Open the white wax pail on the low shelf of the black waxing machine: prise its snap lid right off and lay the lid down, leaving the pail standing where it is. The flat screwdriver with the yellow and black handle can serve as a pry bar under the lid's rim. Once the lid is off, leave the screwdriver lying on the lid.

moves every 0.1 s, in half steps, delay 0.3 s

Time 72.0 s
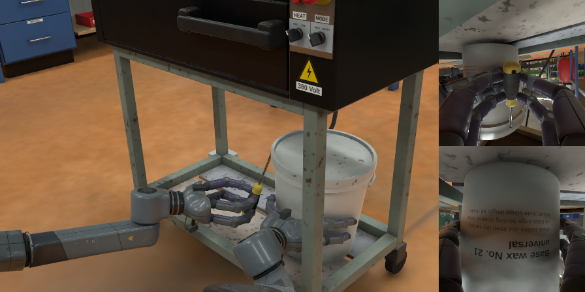C525 R545673510553524581417500555152t522400670i522597671m478600669r478389663e501611361 L509669526594518527475486596026t522522675i522477675m478481675r478518675e361642446

Rt500499499i500501500m500501499r500499500 L490506498502498499500
R502498499t500498498i500502499m500502498r500500501 L487510497500496500500
R502492499502500499500t500497497i500503498m500503498r500500501 L487512497500496500500
R502488499t500496497i500504497m500504497 L489512496502496499500
R499488498503498500500t501487489i500517489m500513492r500498498 L490510498500496500500
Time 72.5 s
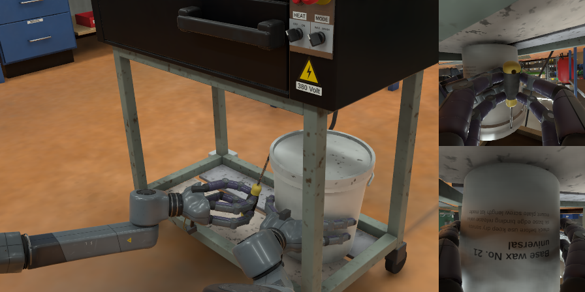C525 R545673510553524581416500555152t521398669i522599670m478603667r478388663e501611361 L507671526594519529473487595026t522522675i522477675m478481675r478518675e359642445

R497486497t501488488i500521486m500516490r500497497 L487512500498498501500
R497484497503498497500t501492490i500514491m500511493r500497496 L486510501500500503500
R500480497505496496500t500498496i500504497m500503498r500497497e515486493 L484514503499502506500
R500474497506494498500i500498501m500498501 L485512504499504506500
R502468496506492498500 L490506503500504503500
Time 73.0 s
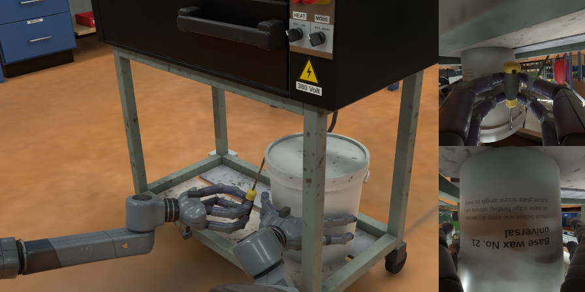C525 R544670509552522582416500554152t522386658i522617659m478617658r478387662e503610359 L504674525593520531471487595026t522522675i522477675m478481675r478518675e358644443

R502468496505492496500r500499499
R503466497506492495500
R503470497507492497500
R503480497
hold
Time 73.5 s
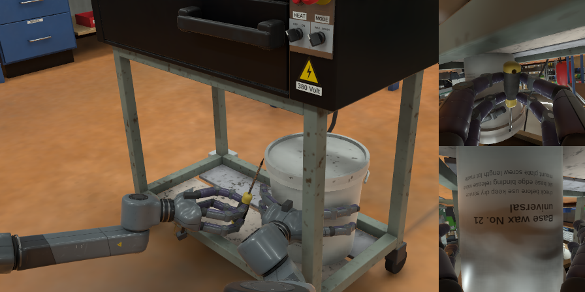C525 R544662509548516586413500549152t522385656i522616658m478616659r478384659e508606356 L502676526593523529474486596026t522522675i522477675m478481675r478518675e355642446

L500500500
hold
hold
R505500506500498500500
R508500514
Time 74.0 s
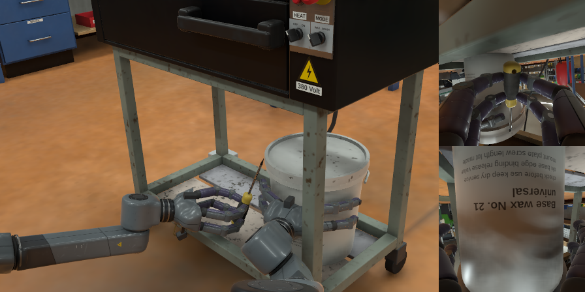C525 R545659508546514588411500546152t522385656i522616658m478616659r478384659e510605354 L502676526593523529474486596026t522522675i522477675m478481675r478518675e355642446

R511498517500498500500
R510500515
R508498509
hold
hold
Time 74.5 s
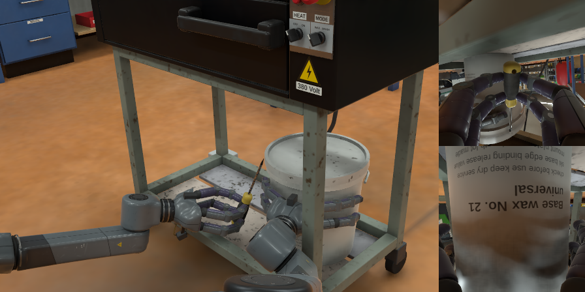C525 R547659512545513589411500545152t522385656i522616658m478616659r478384659e508605358 L502676526593523529474486596026t522522675i522477675m478481675r478518675e355642446

R500500500
Rt500502505i500495505m500495505r500502503
Rt500517513i500491507m500492507
Rt500520514i500486509m500486509
Rt500515510i500486508m500486508r500512508
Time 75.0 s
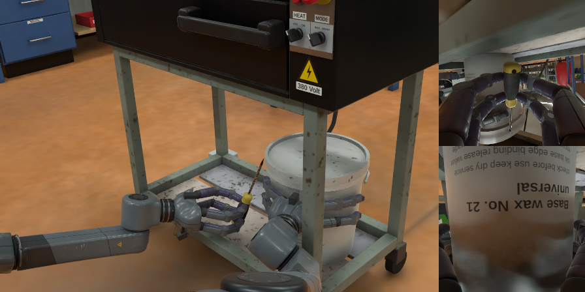C525 R547659512545513589411500545152t522385657i522616659m478616659r478383658e507605358 L502676526593523529474486596026t522522675i522477675m478481675r478518675e355642446

Rt500514509i500486508r500513509
Rt500516509i500486508m500488507
Ri500485508m500487508r500508506
Rt500514507r500506504
Rm500486509
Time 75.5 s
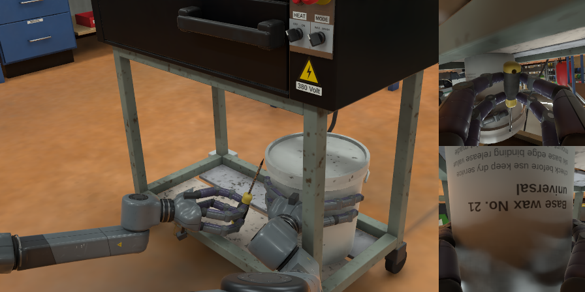C525 R547659512545513588411500545152t522395667i522609664m478614661r478386661e507605358 L502676526593523529474486596026t522522675i522477675m478481675r478518675e355642446

hold
hold
R500502503500498500500 L510502497500498497500
R500506503 L518506493501498494500
R498508501 L522508492501498492500
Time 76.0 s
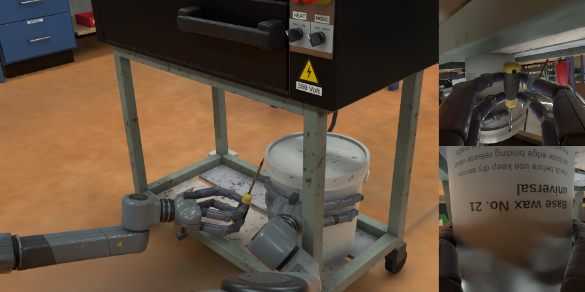C525 R547659512545514588411500545152t522396667i522609664m478614661r478387662e508605358 L502676526593523529474486596026t522522675i522477675m478481675r478518675e355642446

R498510501 L521506494499496493500r500469485
L513502494
L504492499
L502466499
R496510501 L502444499
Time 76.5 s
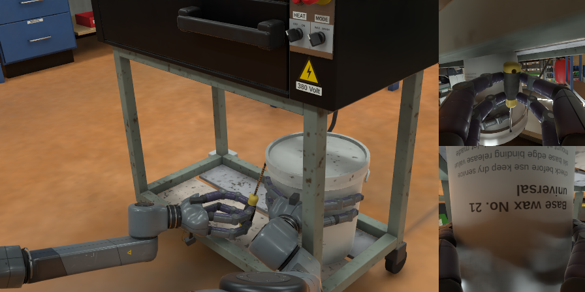C525 R547659512544513589411500545152t522396667i522609664m478614661r478387662e507605358 L506677524593518531471488595026t522522675i522477675m478481675r478518675e362646440

L502458499
Ri500489505m500491505r500506504 Lt500475489m500529486r500468484
Rt501512506i500491505m500495503r500507505 L502490499503502497500
R497502503i500490505r500509506 L502492499
Ri500489506r500510506
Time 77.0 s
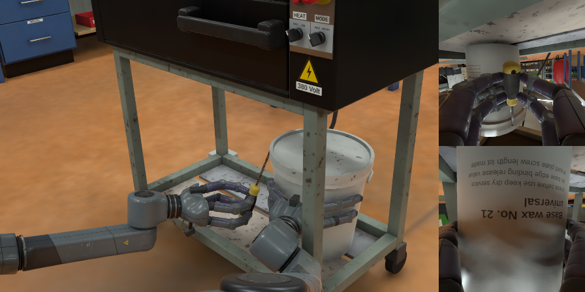C525 R548660512544513589411500545152t521398669i522603668m478607666r478390664e507605358 L507669524593520532470489595026t522522675i522477675m478483675r478518675e357642446

Rt500508503i500491504m500496502r500507503 Lm500526487r500467484
Rt500502501i500497502m500499501r500501501 L497498503504502499500
Rt500498499i500501499m500501499r500498499 L493502508506504501500
R494502502t500497498i500502498m500502498 L490504510506506501500
R497502503t500496497i500504497m500503497 L489504509504506502500
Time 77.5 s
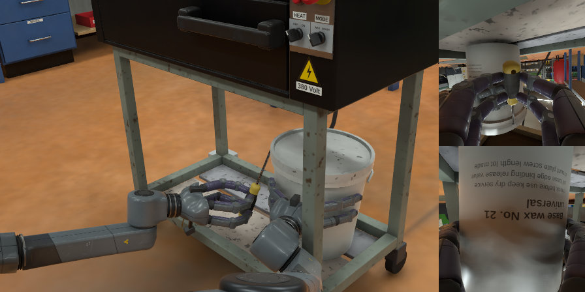C525 R548660512544513589411500545152t521399669i522603668m478607666r478392665e507605358 L506669525593519531470488595026t523522675i522477675m478484674r478518675e357642446

R497510503498500501500t500496496i500505496m500505496 L489502509505504503500
R496518501497502503500t500488488i500514490m500512491r500497497 L489502512505504503500
R496522501497502503500i500511492m500509493r500495495 L492504512504504505500
R496522501497502503500t501493492i500508495m500505496r500494494 L492504512504504505500
R496524501496502501500i500502499m500500499r500496496 L490504513502508506500
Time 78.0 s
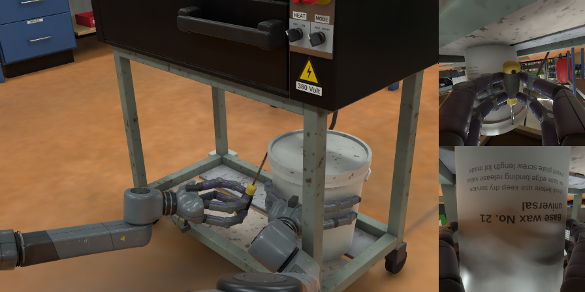C525 R547663512544515588411500545152t521392664i522609663m478613661r478390664e506606359 L503670528594520528475484595026t523522675i522477675m478484674r478518675e356641447

R496524501496504501500i500501500m500501500e488504510 L488506517502512509500
R496522501497504503500m500501499e488504510 L484510525503518516500
R496520501497502503500 L481516531502524522500
R497514500i500499500 L484518534500526523500
R500504500 L486522534499526524500
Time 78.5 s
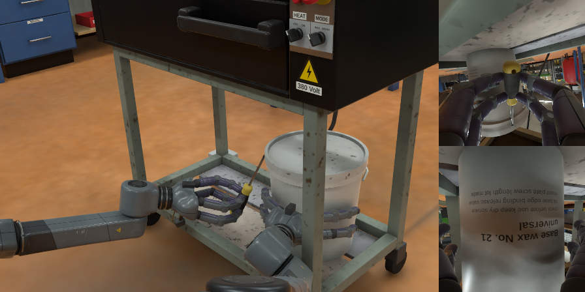C525 R545669513546519587412500547152t522385656i522617658m478616658r478385659e502608362 L500672532594527520485480597026t523522675i522477675m478484674r478518675e356635454

Rm500501499 L491528533500526526500i501538480m501525488r501468484
Rr500499499 L495530535502526524500
L500528528502522522500
L501526520503516516500
L501524514502510512500
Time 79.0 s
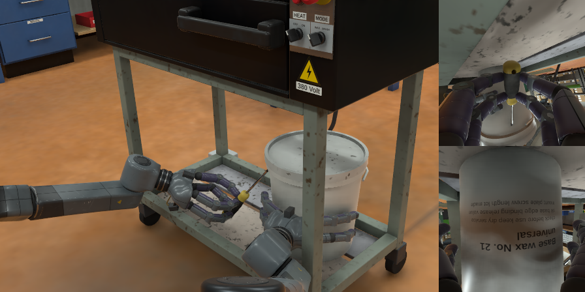C525 R545671513547520586412500547152t522385656i522615659m478615659r478385659e501609362 L497680540589546497514480597026t523522675i522477675m478483674r478517675e369623466

L500520510502504509500
L501510504
L500504500500500503500t499474489i501538480m501525488r501469484
Li501538480m501525488r501469484
Li501538480m501525488r501469484
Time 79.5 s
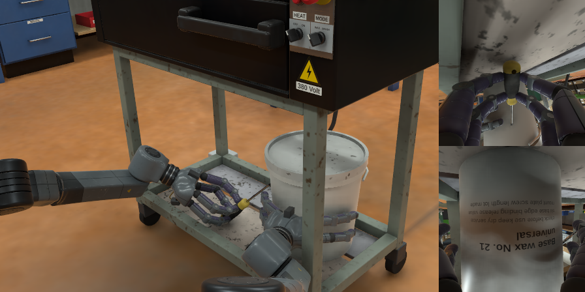C525 R545671513547520586412500547152t522385656i522615659m478614659r478386659e501609362 L497686544584554490524480595026t523522675i522477675m478483674r478517675e383618468

Lt499480492i501530487m501519492r501476489
Lt500493498i500511497m500507498r500491497
Lt500501500i500499500m500499500r500501500
Lt500502500i500498500m500498500r500502500
Lt500503500i500497500m500497500r500503500
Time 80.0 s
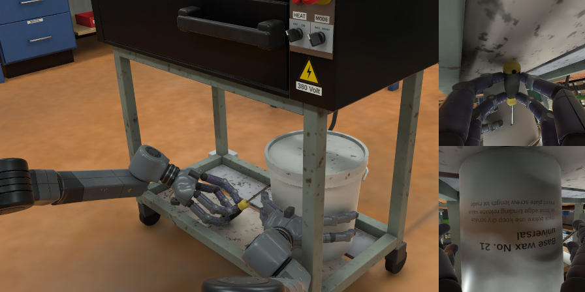C525 R545671513547520586412500547152t522385656i522615659m478614659r478386659e501609362 L497686544583555490525481595026t523522675i522477675m478483674r478517675e383617468

Lt500504500i500497500m500497500r500504500
Lt500506500i500494500m500490500r500511500
Li500496500m500491501r500512500
Lt499501500i500499500r500507500
hold
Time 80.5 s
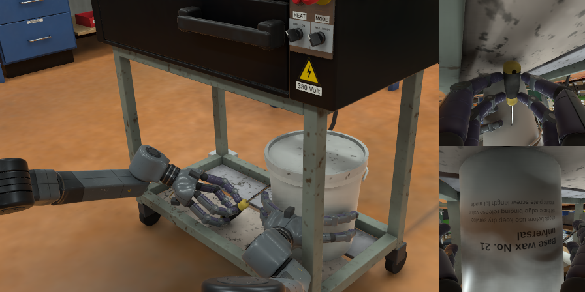C525 R545671513547520586412500548152t522385656i522615659m478614659r478386659e501609362 L497686544583555490525481595035t523527676i522473675m478479675r478521675e383618468

hold
hold
hold
R501500504
R505498509
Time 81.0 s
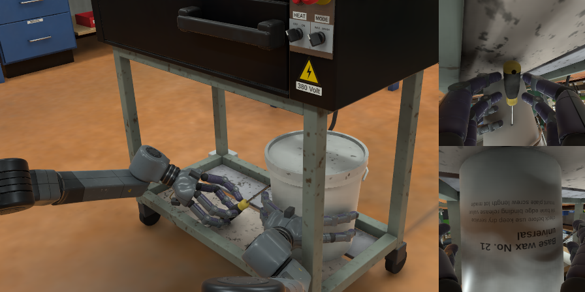C525 R545671513547520586412500548152t522385656i522615659m478614659r478386659e501609362 L497686544583555490525481595039t522529675i522471675m478471676r478530675e384618468

R505498509
R505500509 L502498499501500502500
R505500509 L506498498501500507500
R505500509 L507496497503498513500
L509494498503496516500
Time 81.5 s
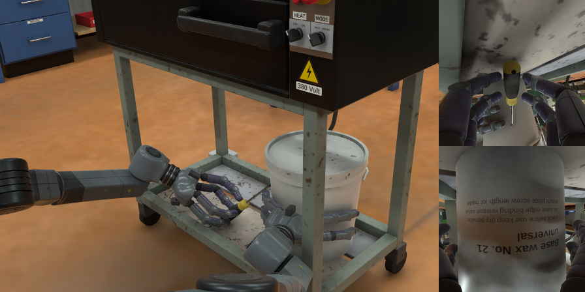C525 R546671515547520586412500547152t522385656i522615659m478614659r478386659e499609364 L497686544583555490525480595039t522529675i522471675m478471676r478530675e383617468

L509496498502496519500
L509496495504496517500
L509496495503496516500
L507498497501496517500
R504496499 L510494497503496516500
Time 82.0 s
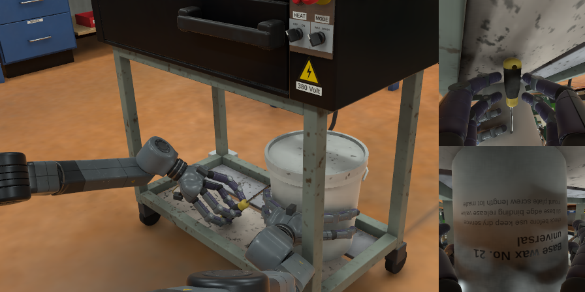C525 R547671516546520586412500547152t522385656i522615659m478614659r478386659e497610366 L499685543574567494524481595039t522529675i522471675m478471676r478530675e381613471

L504498499
hold
R504496502
L502500499
Rt500504504i500495502m500495502r500505502 Lt500497500i500503500m500504500r500497500
